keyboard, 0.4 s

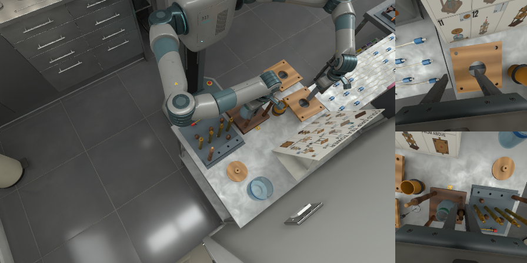R 279 931 483, 0 100 0, -83 0 -56, 21. L 676 1029 662, 0 100 0, -87 0 -49, 83. Base. Camera 1901, 2 92 39, 100 -2 0

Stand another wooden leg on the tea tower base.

R> f10 x9
